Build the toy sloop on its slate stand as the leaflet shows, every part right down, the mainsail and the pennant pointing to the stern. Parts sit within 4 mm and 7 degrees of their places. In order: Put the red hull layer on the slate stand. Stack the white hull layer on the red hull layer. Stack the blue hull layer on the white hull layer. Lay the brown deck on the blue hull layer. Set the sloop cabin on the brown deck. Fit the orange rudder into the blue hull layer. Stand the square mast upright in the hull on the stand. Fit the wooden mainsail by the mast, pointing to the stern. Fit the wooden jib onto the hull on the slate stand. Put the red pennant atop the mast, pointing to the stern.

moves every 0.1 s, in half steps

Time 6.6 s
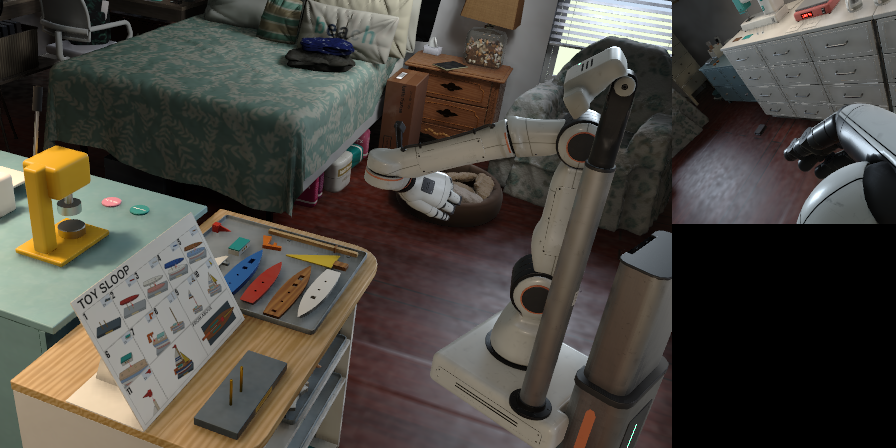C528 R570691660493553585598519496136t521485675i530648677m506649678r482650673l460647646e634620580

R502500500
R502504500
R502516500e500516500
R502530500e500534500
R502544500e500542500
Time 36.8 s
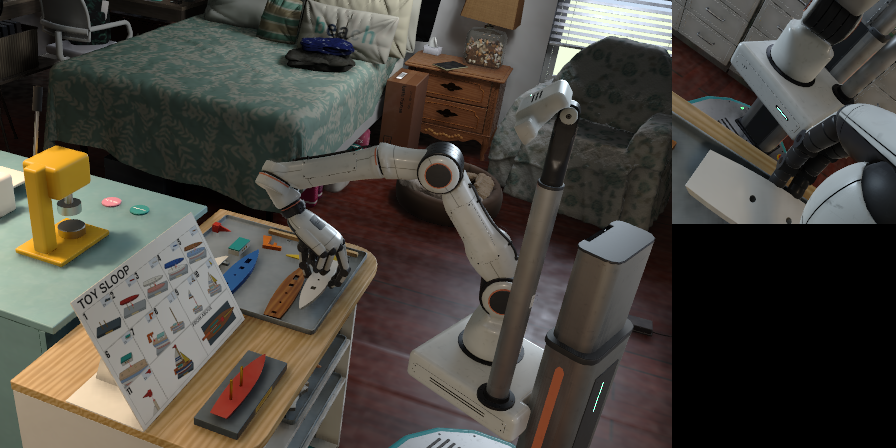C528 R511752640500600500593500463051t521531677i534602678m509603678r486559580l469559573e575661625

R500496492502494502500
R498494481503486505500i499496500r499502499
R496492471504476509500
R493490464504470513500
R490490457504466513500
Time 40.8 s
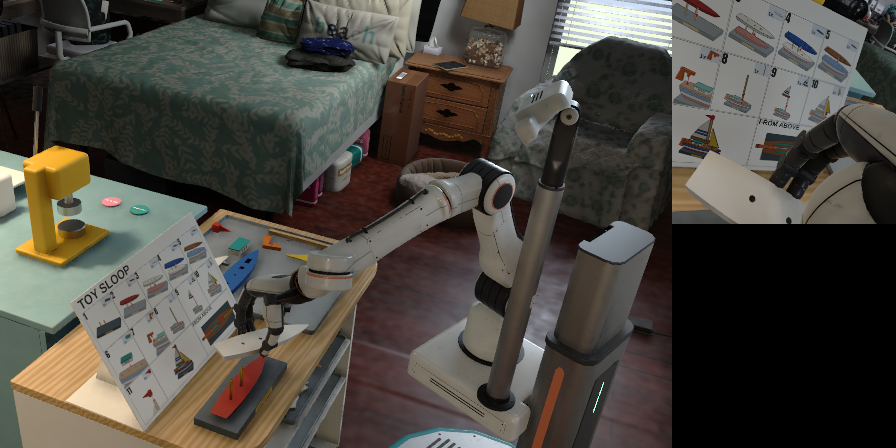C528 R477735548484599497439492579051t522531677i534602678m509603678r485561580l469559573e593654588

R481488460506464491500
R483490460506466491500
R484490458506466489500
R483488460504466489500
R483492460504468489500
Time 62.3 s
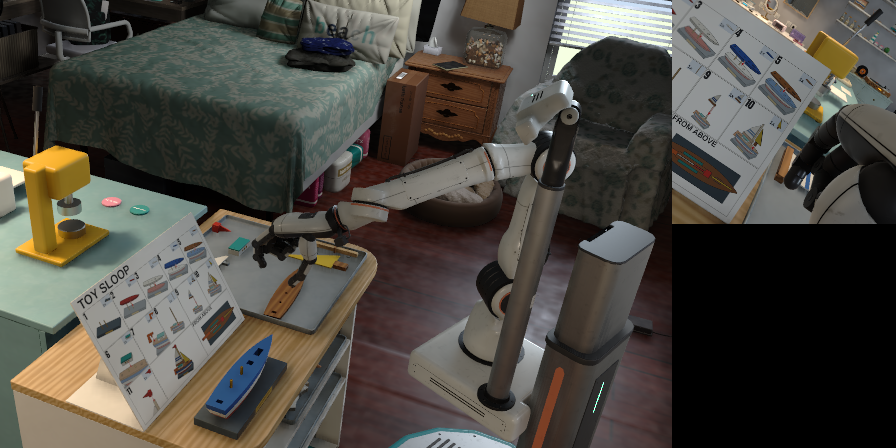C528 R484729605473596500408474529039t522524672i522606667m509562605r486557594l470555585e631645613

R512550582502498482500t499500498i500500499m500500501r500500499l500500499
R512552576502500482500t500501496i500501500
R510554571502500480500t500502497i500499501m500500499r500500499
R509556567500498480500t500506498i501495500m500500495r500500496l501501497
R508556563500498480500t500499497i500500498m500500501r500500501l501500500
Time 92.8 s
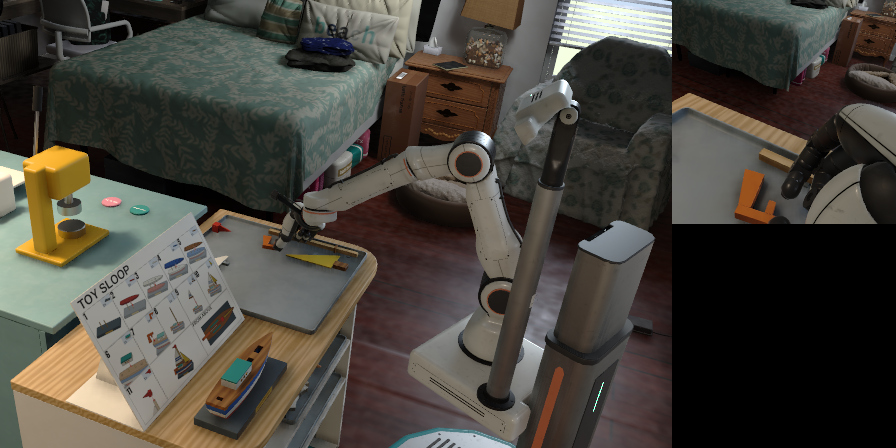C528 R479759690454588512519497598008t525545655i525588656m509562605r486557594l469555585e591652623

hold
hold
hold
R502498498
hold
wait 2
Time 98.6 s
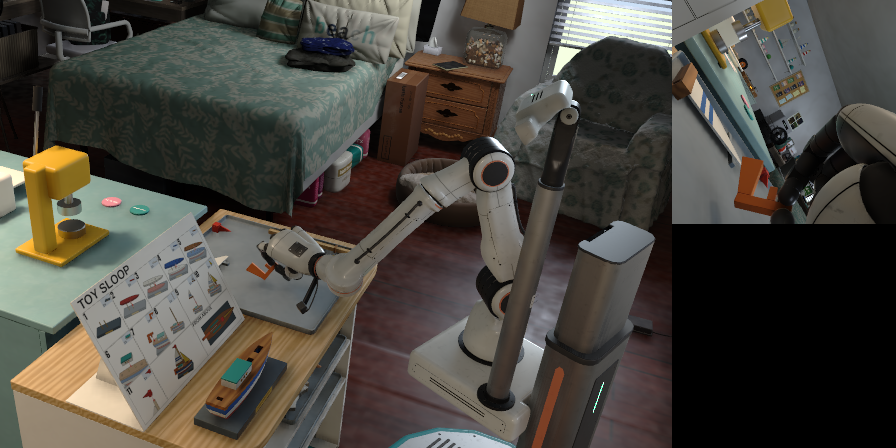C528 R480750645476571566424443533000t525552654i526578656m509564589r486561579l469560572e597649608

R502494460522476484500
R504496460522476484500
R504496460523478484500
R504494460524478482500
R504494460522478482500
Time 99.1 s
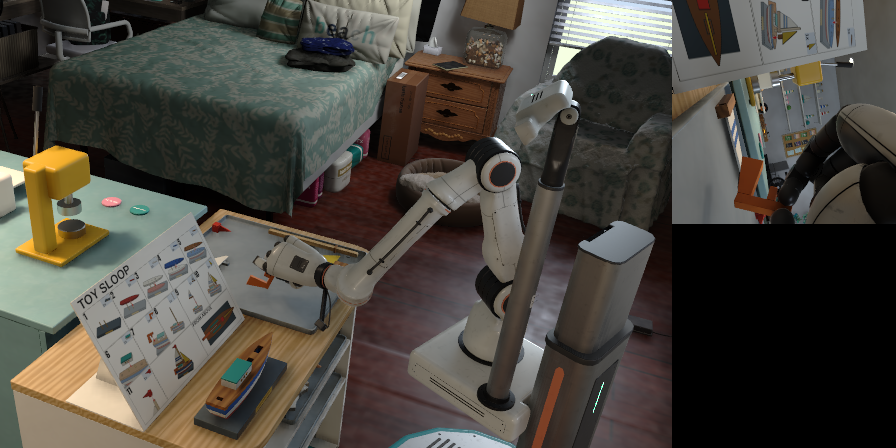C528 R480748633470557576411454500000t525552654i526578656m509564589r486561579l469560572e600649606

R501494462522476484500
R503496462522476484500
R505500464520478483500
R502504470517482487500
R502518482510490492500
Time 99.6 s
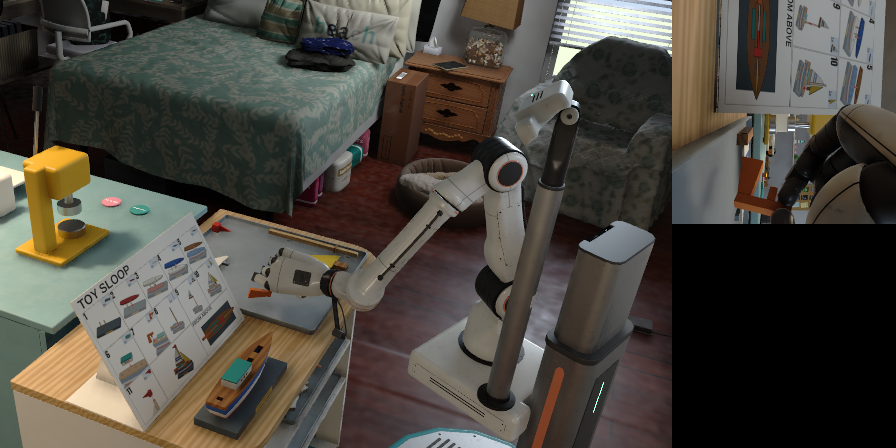C528 R480748623462547580408469475000t525552654i526578656m509564589r486561579l469560572e603648605

R502530492505496497500
R502522500500498500500t501506498i501494497m500500499
Rt501504499i501496499
Ri501495498
Rt501503499i501497499m500500501
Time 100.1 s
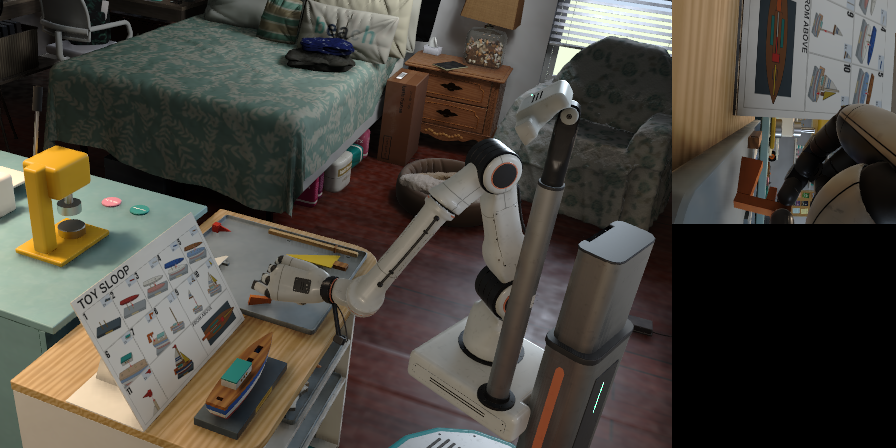C528 R480752623462546580408470473000t525552654i526579657m509564589r486561579l469560572e600649604

Rr500499501l501499501
R500504502m500499502
R500508502i500496498
R500508502
R500506502
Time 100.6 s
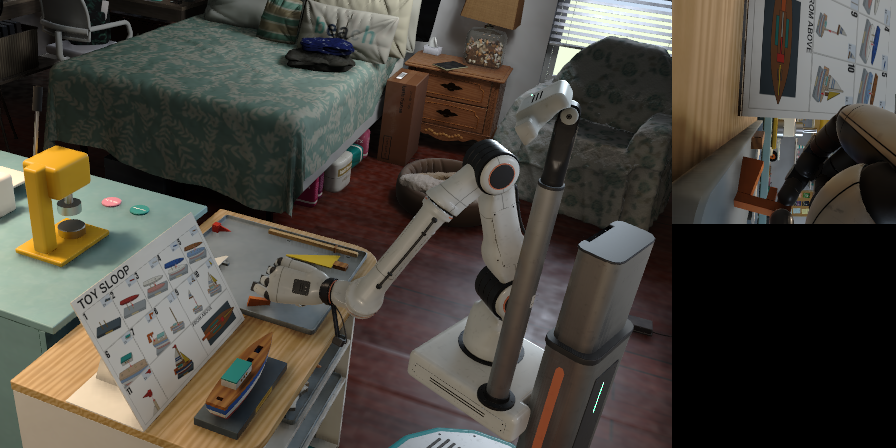C528 R479753623462547580408470473000t525552655i526579657m509563591r486560581l469559573e598649604

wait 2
Rt501504498
Rt501503499
Ri501497499
Rt500501500i500499500
Rt500499500i500501500
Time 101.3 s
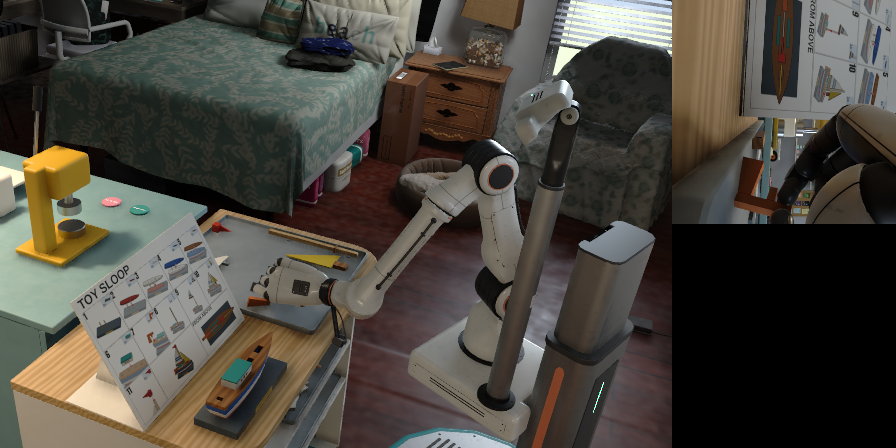C528 R479754623462547580408470474000t525552654i526579657m509563591r486560581l469559573e598649604

Rt500498500i500501500
Rt500498500i500502500
Rt500497500i499502500
Rt500495500i499507499m500499502r500499502l500499502
Rt500493500i499509499m500499508r500498506l500498505
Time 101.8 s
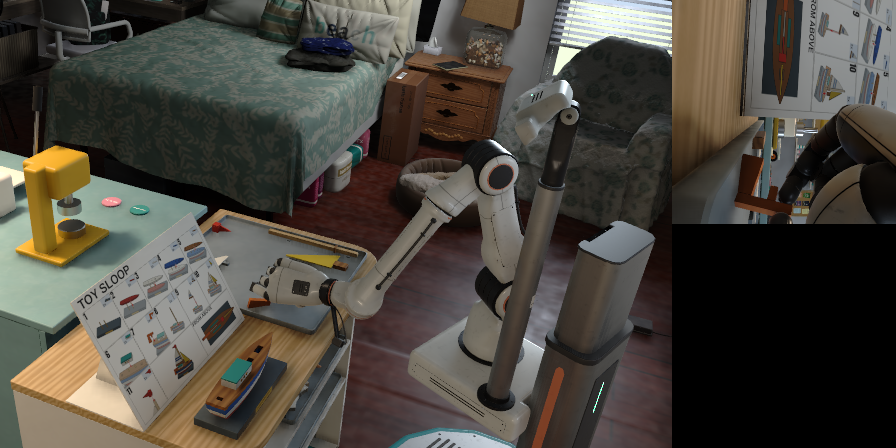C528 R479754623462547580408470474004t524548655i525583657m509563591r486560581l469559574e598649604

R502498500t500496500m500498510r500499505
Rt500498500m499500509r500496505l502497505
Rm499500506r500497505l501498504
Rr500498505l501498504
R502498498m500500503
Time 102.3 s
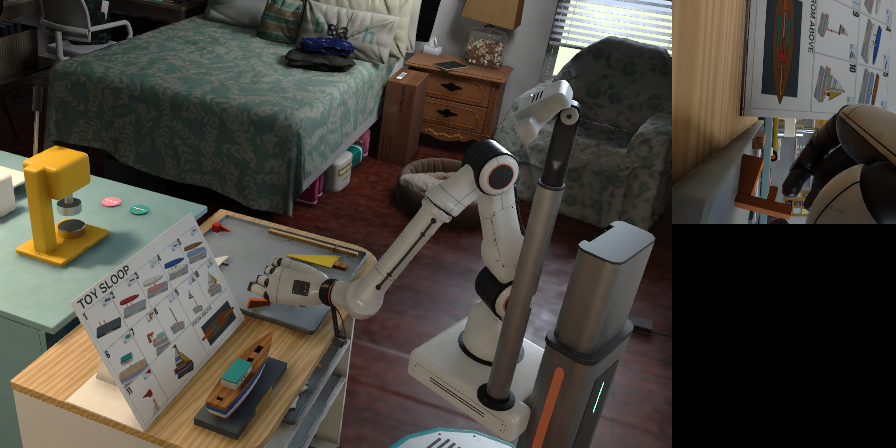C528 R479754623462547580408470474012t524543655i525591657m509561603r486556590l470555581e598649604

R509490487r500501502l500500502
R513482476498500502500r500501502l500501502
R513476476491506504500
R507474485480512508500r500501502
R501474494473514511500
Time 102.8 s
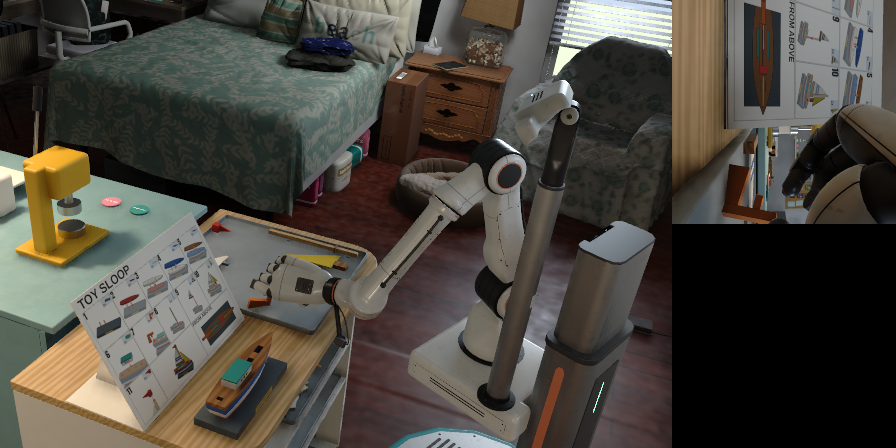C528 R482749618463551578408465480012t524543655i525591657m509561605r486557593l470555584e602648604

R500478502471516511500
R499480506471516513500
R499480506471516513500
R501482506471516513500
R499482506469516512500
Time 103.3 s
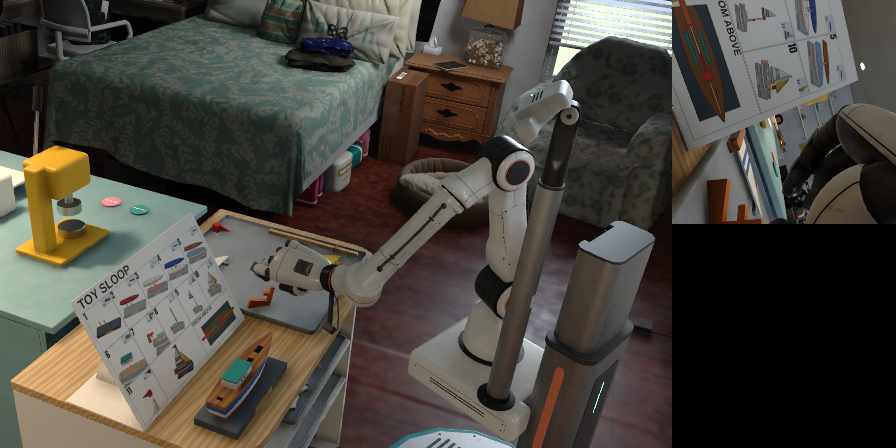C528 R481746618467566568411454502011t524543655i525591657m509561605r486557594l470555584e607647606

R499484506469516512500
R501486506471516513500
R501488506471516513500
R499488506471516511500
R500490508471516511500
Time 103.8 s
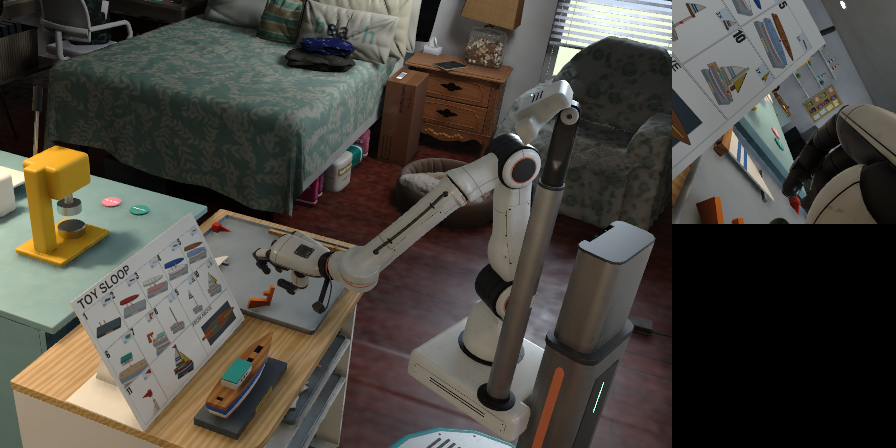C528 R481743619468581549420449532011t524543655i525591657m509561605r486557594l470555584e610646607

R500490508471516513500
R500490508471516513500
R501494506471516513500
R501496506471516513500
R501496506471516513500
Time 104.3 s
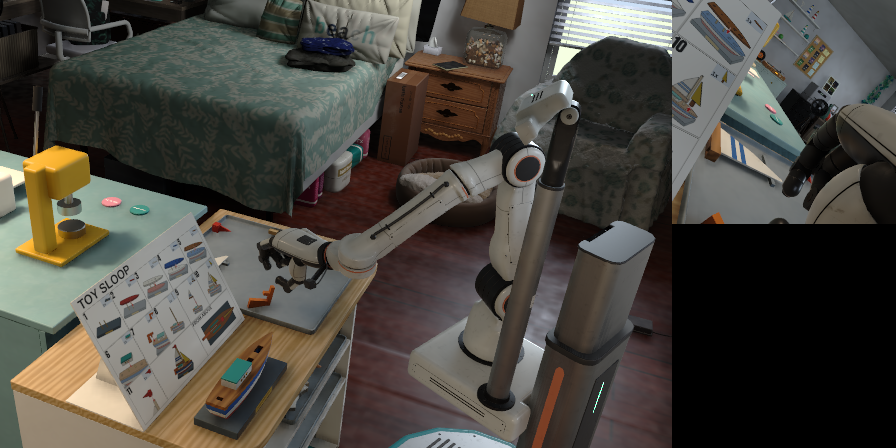C528 R480742619465588533432452555011t524543655i525591657m509561605r486557594l470555584e613646609

R502496509471516513500
R502498509471516511500
R502502509471516511500
R501502506471516513500
R503502507471516513500
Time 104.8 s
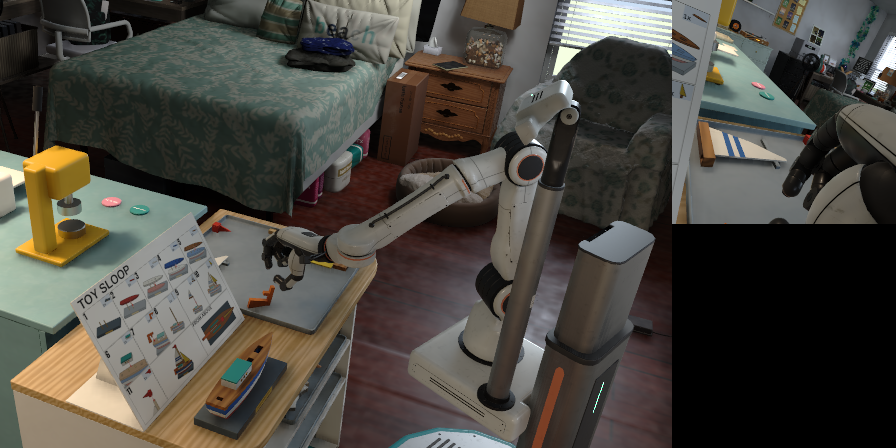C528 R480742620457590511448465578011t524543655i525591657m509561605r486557594l470555584e615645610

R503504507471516513500
R503506507471516511500
R502508509471516511500
R503508507471516513500
R503510507471516513500
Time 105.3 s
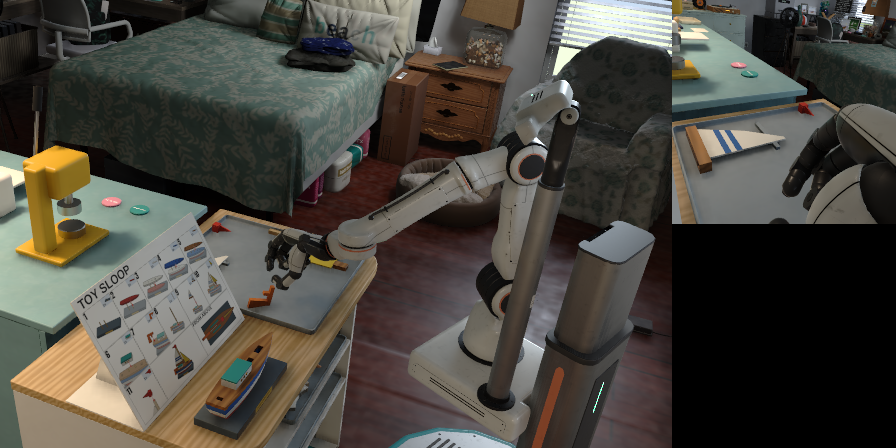C528 R479744621447585494465485592011t524543655i525591657m509561605r486557594l470555584e617645611

R503510507473514511500
R503514505476512510500
R502522502484508507500
R502528502491504502500
R502518502
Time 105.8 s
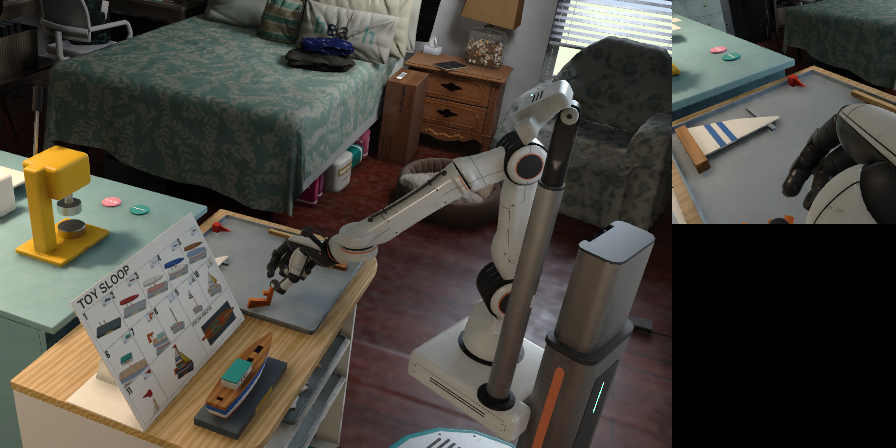C528 R479749621440579484474501597011t524543655i525591657m509561605r486557594l470555584e616645611

hold
hold
hold
R502498500
R502504500500498502500
R502514502500494502500
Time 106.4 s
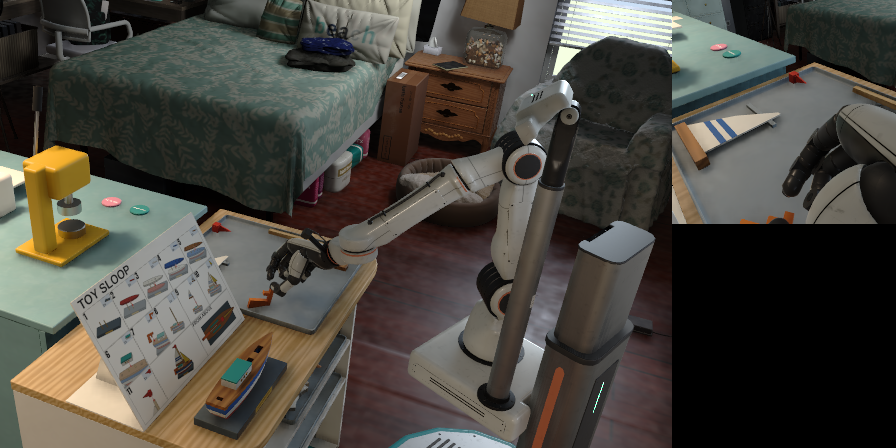C528 R479751621440578483473501596011t524543655i525591657m509561605r486557594l470555584e615645611

R502522502500490500500
R502524502500490500500
R504522503500492500500
R504518501
R504510501
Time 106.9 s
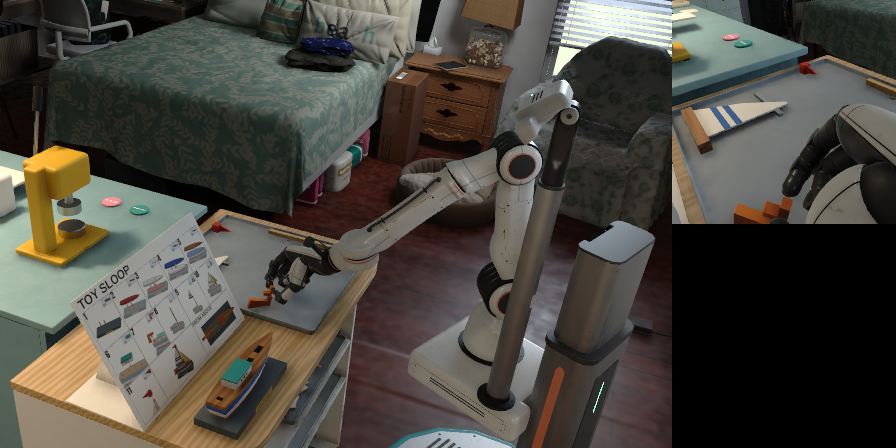C528 R479756621442578479467501594011t524543655i525591657m509561605r486557594l470555584e613646611

R502502500
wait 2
Rt500505500i500495500
hold
Ri501495500
Rt500502500i501495500
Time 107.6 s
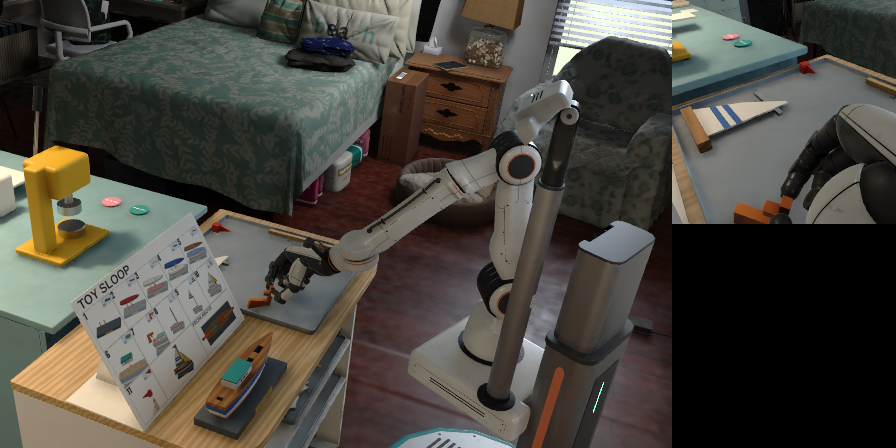C528 R479757621442578479467500594005t525548655i525586657m509561605r486557594l470555584e612646611

Rt500502500i501495500
Rt500502500i500495500
Rt500503500i500495500
Rt500504500i500495500
Rt500500499i500499499
R502500500t500502498i500497497m500500498r500500498l501501498
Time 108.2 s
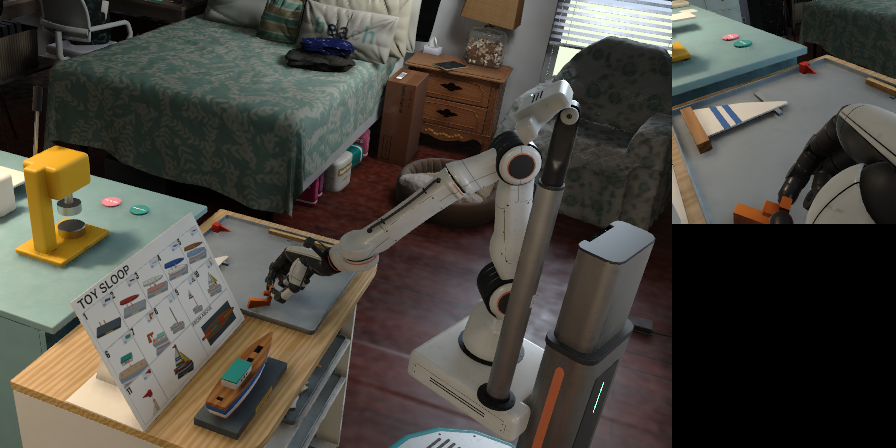C528 R479757621442578479467500594000t524550655i526581657m509561605r486557594l470555584e612646611

Rt501503498i501496497m500500495r500500496l501501496
Rr500500496
R502494500t501504499i501496499m500500495r500500496l501501496
R502490500m500500496r499500496l501501497
R502482500m500500496r499500496l500501497
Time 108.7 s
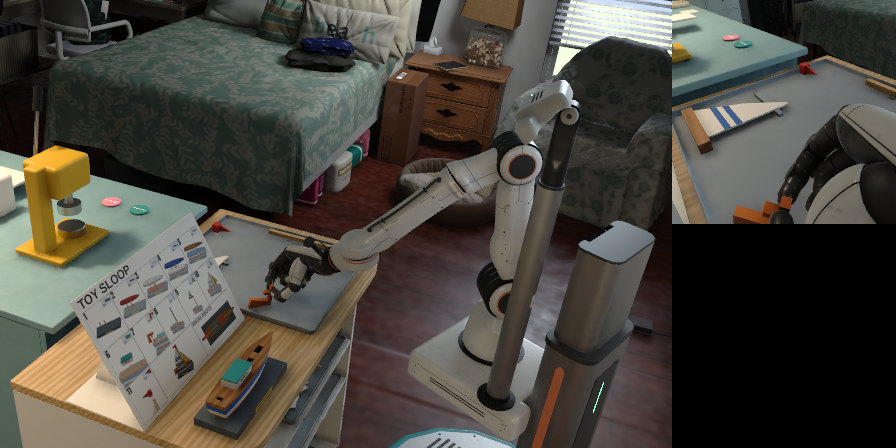C528 R479756621442578479467501594000t525551654i526580657m509562597r486557587l470557578e613646611

R502474500t500504498i500495498m500500496r500501496l500500497
R502470500m500500496r500501496l500501497
R502472500m500500496r500501496l500501497
R502478502i501496498m500501496r500501496l500501497
R502488502
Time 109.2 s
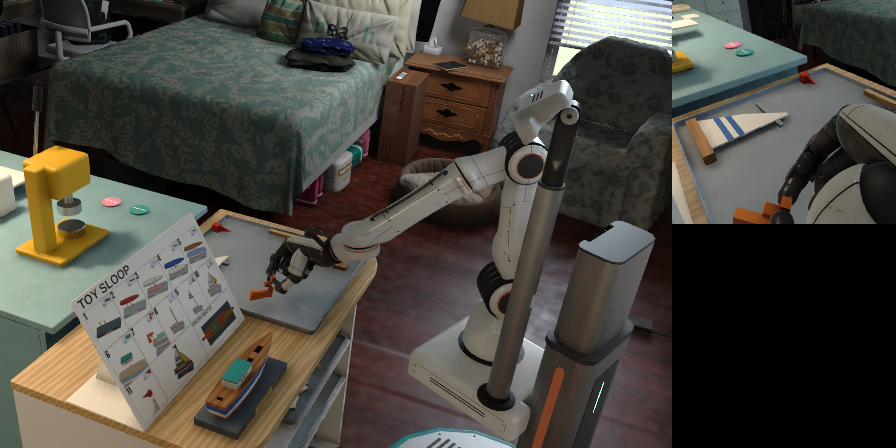C528 R479749621442578479467500594000t524551654i526579657m509562591r486558581l469558573e617645612

Rm500502498r499502498l500501498
hold
hold
Rm500500499r500502499
hold
hold
R502500502
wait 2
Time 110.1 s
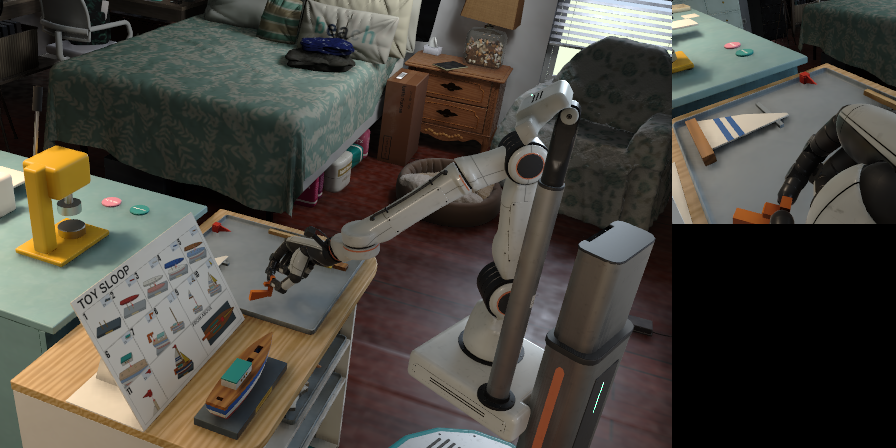C528 R479750621442578479467500594000t524551654i526579657m509564589r486561579l469559572e617645612

hold
R501488504496508501500
R500478508492516500500
R502470511487522502500
R502464511485528501500
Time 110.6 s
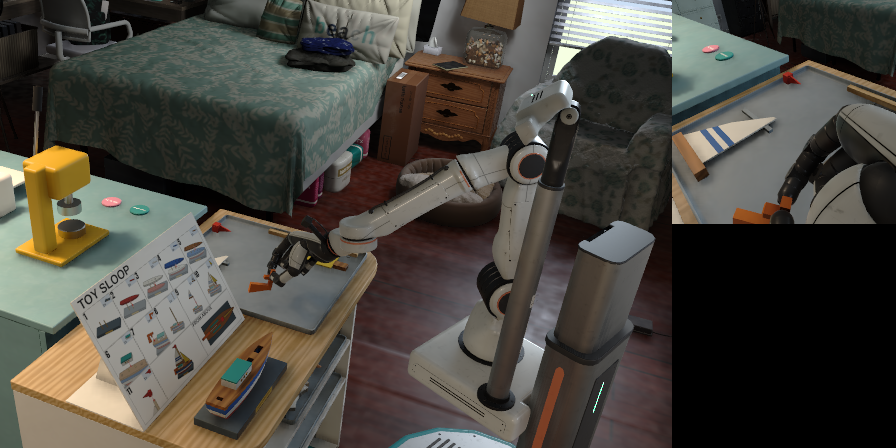C528 R479745623438576482480507598000t524551654i526579657m509564589r486561579l469559572e618645612

R502462509484530501500
R505464507482532500500
R507468504480532498500
R508472500480532498500
R509478496480532496500
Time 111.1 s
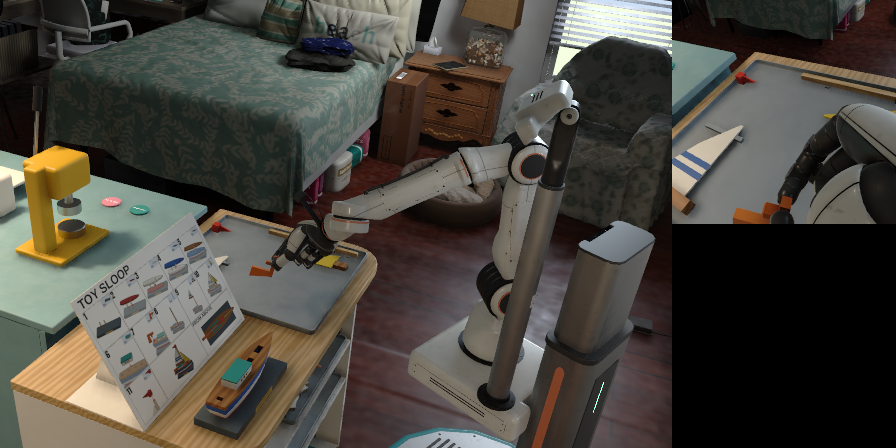C528 R480736624434574488510525596000t524551654i526579657m509564589r486561579l469559572e618645611

R510480492480532496500
R513482486478530496500
R514486482478530496500
R515490476477528493500
R514492470477528491500
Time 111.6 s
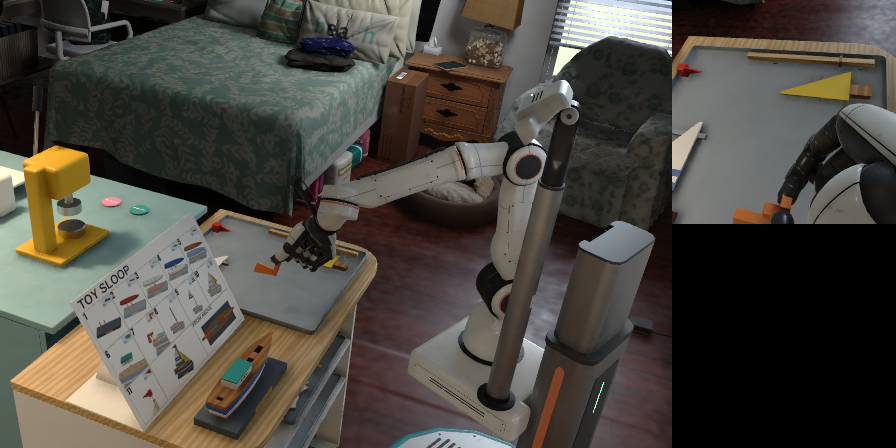C528 R483732620434575492535540584000t524551654i526579657m509564589r486561579l469559572e615645611

R515492466475528491500
R514496462475526491500
R513498456475526491500
R514498452473526491500
R515498446474524489500
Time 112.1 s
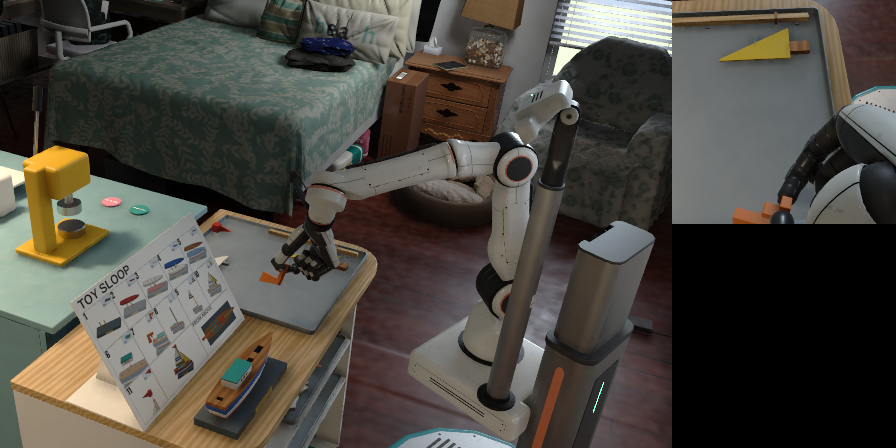C528 R487732609438578491559553561000t524551654i526579657m509564589r486561579l469559572e609646609

R514498442472522488500
R511500435470522488500
R509498433470522488500
R510496429470520486500
R508496426470518486500
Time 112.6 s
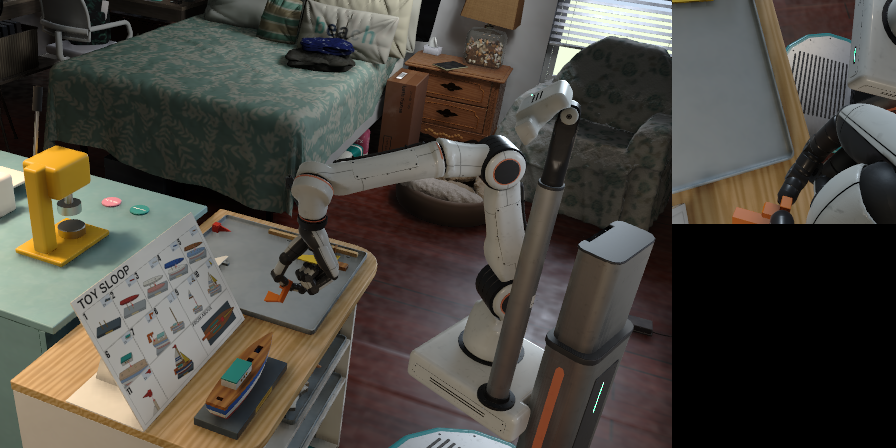C528 R490731588446582482577557528000t524551654i526579657m509564589r486561579l469559572e602648608

R505496423470518486500
R504494419468516486500
R502492417466516485500
R502490419466514485500
R498486418466512485500t501504499
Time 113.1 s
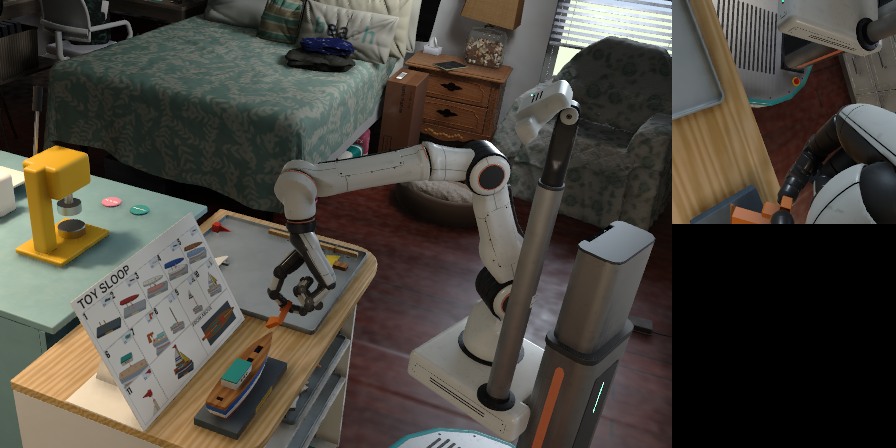C528 R491729564454582467587549500000t524551654i526579657m509564589r486561579l469559572e594651605

R496486418466512485500
R494486415466512485500
R490484416466510485500
R487484420464508485500
R484484424462506484500
